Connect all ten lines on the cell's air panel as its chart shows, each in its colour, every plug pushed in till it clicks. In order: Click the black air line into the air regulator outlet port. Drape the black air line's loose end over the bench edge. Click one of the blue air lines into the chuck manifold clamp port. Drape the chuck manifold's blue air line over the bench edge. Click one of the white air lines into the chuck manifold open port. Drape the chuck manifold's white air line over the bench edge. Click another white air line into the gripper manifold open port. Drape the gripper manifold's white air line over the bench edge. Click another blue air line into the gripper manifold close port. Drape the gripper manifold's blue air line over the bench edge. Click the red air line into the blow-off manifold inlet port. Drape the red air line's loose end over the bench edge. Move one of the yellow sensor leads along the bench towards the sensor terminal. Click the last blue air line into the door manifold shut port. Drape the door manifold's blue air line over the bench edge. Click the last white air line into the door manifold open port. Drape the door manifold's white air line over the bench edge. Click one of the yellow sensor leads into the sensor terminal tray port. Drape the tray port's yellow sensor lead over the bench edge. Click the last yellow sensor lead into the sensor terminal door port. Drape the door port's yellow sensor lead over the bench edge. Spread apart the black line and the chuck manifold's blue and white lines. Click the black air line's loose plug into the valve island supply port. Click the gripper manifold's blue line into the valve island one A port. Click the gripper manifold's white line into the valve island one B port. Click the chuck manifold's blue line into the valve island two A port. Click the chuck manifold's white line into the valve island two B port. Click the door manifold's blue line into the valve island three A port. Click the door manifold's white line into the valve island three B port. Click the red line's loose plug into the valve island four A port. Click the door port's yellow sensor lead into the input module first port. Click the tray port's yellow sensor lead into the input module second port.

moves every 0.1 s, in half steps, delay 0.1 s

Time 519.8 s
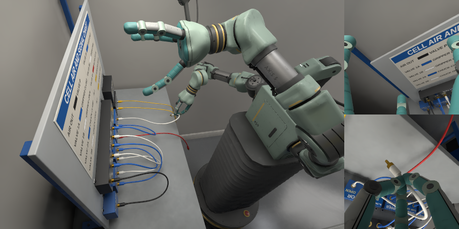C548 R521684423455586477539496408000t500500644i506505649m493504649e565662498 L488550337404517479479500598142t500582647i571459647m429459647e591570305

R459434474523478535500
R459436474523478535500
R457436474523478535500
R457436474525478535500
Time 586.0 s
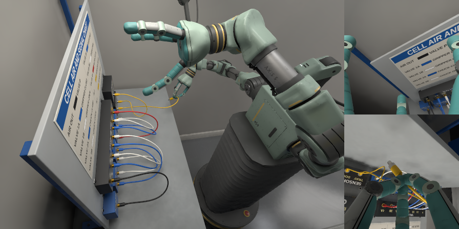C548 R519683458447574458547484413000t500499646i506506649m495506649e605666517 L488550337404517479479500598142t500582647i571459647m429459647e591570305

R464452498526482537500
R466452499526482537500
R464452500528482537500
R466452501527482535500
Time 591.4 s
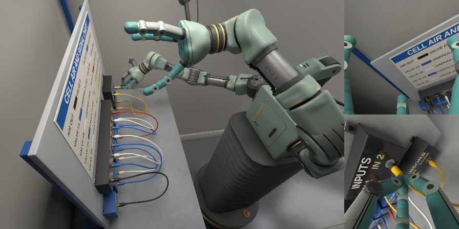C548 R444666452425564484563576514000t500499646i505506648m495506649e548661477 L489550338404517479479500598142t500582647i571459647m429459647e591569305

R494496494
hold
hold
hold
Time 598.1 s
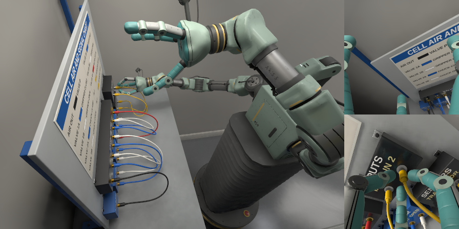C548 R441668451403511479511599502023t500480646i517510647m483510647e563681484 L489550337404517479479500598142t500582647i571459647m429459647e591569305

Rt500507497i492495496m509495496
R504496498t500502500i498499500m502499500
R506498500t500507497i490494495m510494495
Rt500504499i493496497m506496497
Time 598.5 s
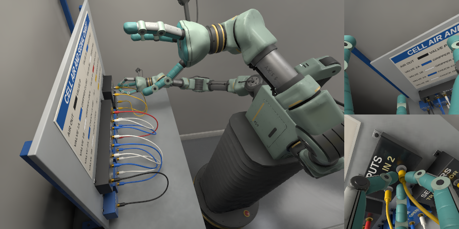C548 R441668451403511479511599502011t500485645i512507645m489507645e563681484 L488550337404518479479500598142t500582647i571459647m429459647e591569305

R508500502502500498500t500498502i503502502m496502502
Ri507504503
Rt500501502i504503503m496503503
Rt500505500i501501501m499501501
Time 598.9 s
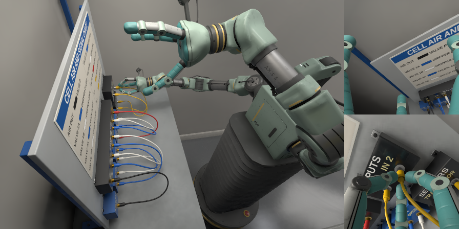C548 R441669451403512479512599503016t500485647i515508647m486508647e563680485 L488550338404517479479500598142t500582647i571459647m429459647e591569305

Rt500506500
Rt500506500
Rt500505500
Rt500505497i492495496m508495496
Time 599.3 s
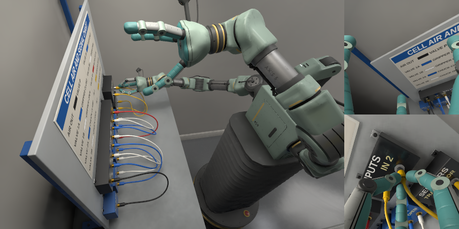C548 R441668451403512479512599503011t500492647i514508647m486508647e563680485 L488550337404517479479500598142t500582647i571459647m429459647e591569305

Rt500505497i490494496m510494496
Rt500504497
Rt500504498i494497497m507497497
Rt500505497i493496496m507497496
R500494498t500506497i492496496m508496496
R498492498t500507496i491495495m509496495
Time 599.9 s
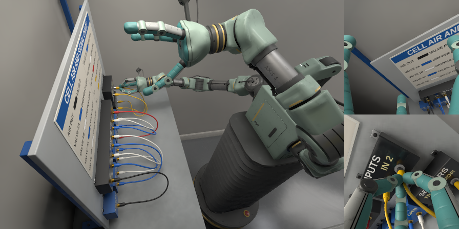C548 R441669451403512479512599503002t500494645i510505645m491504645e563680485 L488550337404517479479500598142t500582647i571459647m429459647e591569305

R496490496t500507496i490495494m510495494
R492492496t500508496i488494494m511494494
R490492496t500508496i488494493m513494493
R488494494t500509495i487493492m514493492
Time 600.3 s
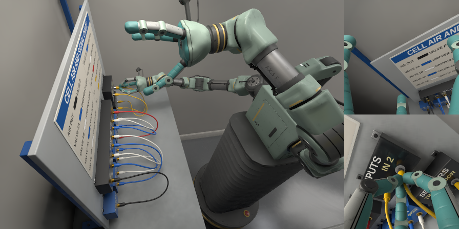C548 R441668451403513480513599503001t500496645i509505645m490505645e563680485 L489550338404517479479500598142t500582647i571459647m429459647e591569305

R484494493t500509495i486492492m515492491
R482496491t500510494i485492491m516491490
R480494491i484491490m517491489
R478496491t500511493i483490489m518490488
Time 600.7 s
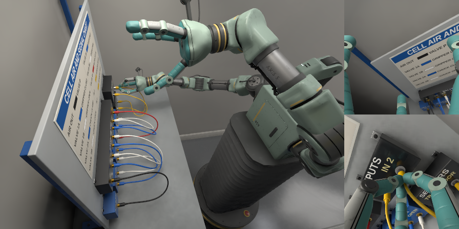C548 R441668451403513480513599503001t500496644i510505645m490505645e562679484 L489550338404517479479500598142t500582647i571459647m429459647e591570305

R478496491t500512493i482490489m519489488
Rt500512493i480489487m520489487
Rt500512492i479489486m520488486
Rt500513492i478488485m521487485
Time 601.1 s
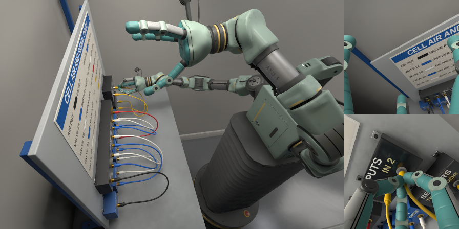C548 R440668451403513479513599503001t500497644i510505645m491506645e561679483 L489550338404517479479500598142t500582647i571459647m429459647e590570305

Rt500514491i478488484m522487484
Ri477487483m523486483
R488498496t500515490i476487482m524486482
R494498496i475486481m525485481
R498498496t500513492i477488484m522487484
R500498496t500502497i488494492m511493492
R500498496t500488502i501502500m498501500
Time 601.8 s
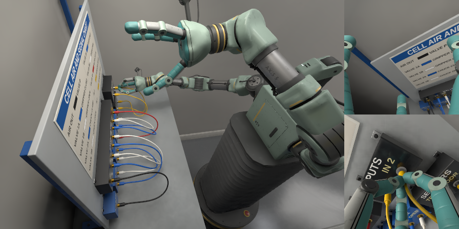C548 R440668451403513479512599503000t500497643i510505645m491505645e561679484 L488550338404518479479500598142t500582647i571459647m429459647e590570305

R502498496t500484503i506505501m493504501
Rt500484504i507506502m492506502
Rt500492502i507506502m493505502
Rt500498500i503503501m497502501
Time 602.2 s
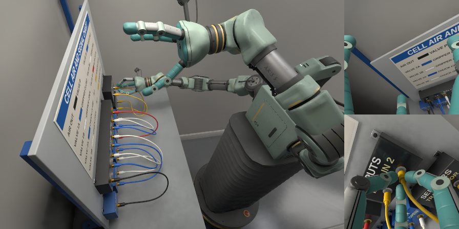C548 R439668450403513479512599503021t500481647i515509646m484509646e561679484 L488550337404518479479500598142t500582647i571459647m429459647e591569305

Rt500501500i500500501m500500501
Ri499499500m501500500
hold
Rt500497500i503501500m498501500
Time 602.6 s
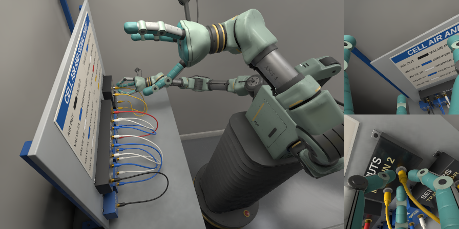C548 R440668450403512479512599503023t500481647i517510647m483510647e562679484 L488550337404517479479500598142t500582647i571459647m429459647e591569305

R506492498t500488500i510506500m490506500
R508486498t500482500i516509500m484509500
R516474501
R522464503e502496506
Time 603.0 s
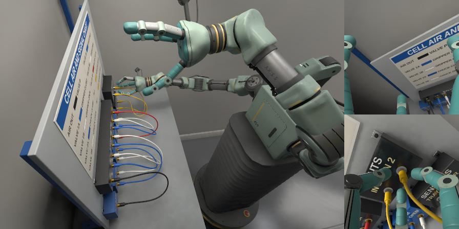C548 R440667451403513479512599503049t500466647i528516647m472516647e562679485 L488550337404517479479500598142t500582647i571459647m429459647e591569305

R536452504500502498500e507494514
R548448504502504496500e511488522
R566444507502506492500e519482533
R580444509505508488500e522478539
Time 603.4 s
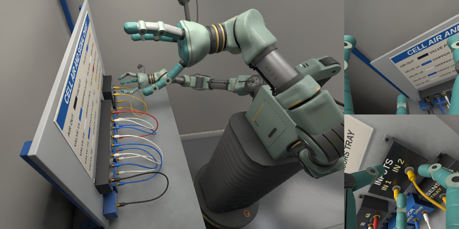C548 R446660452403514481514599503060t500462647i533519647m467519647e564677489 L488550338404517479479500598142t500582647i571459647m429459647e591569305

R594446510505508484500e526472543
R600450510507510482500
R594454510505510482500
R584462508505510484500
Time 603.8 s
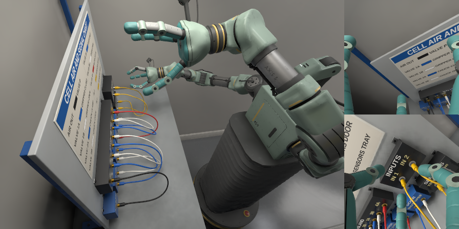C548 R462652454404523487523597505060t500462647i533519647m467519647e570672497 L488550338404517479479500598142t500582647i571459647m429459647e591569305

R562470505503506488500
R542480502502504492500
R524488501
hold
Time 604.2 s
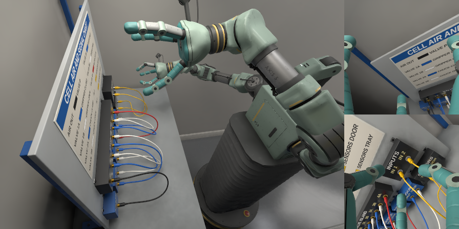C548 R472648455405530491529595505060t500462647i533519647m467519647e572667501 L488550337404517479479500598142t500582647i571459647m429459647e591569305

hold
hold
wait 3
R502494498
hold
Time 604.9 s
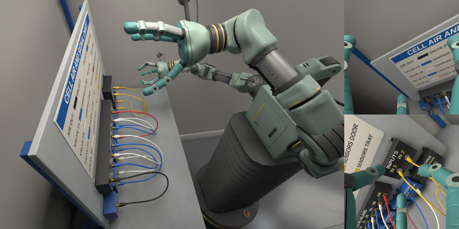C548 R472647455405530491530595505060t500462647i533519647m467519647e572667501 L488550337404517479479500598142t500582647i571459647m429459647e591569305

hold
hold
hold
hold
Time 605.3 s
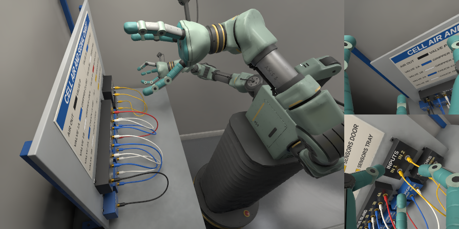C548 R472647455405530491530595505060t500462647i533519647m467519647e572667501 L488550337404517479479500598142t500582647i571459647m429459647e591569305

hold
hold
hold
hold
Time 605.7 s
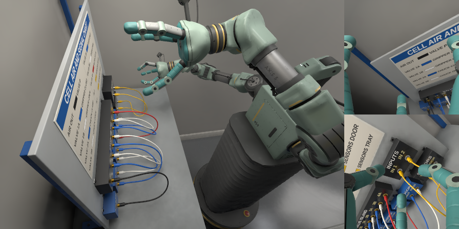C548 R472647455405530491530595505060t500462647i533519647m467519647e572667501 L488550337404517479479500598142t500582647i571459647m429459647e591569305

hold
hold
hold
hold
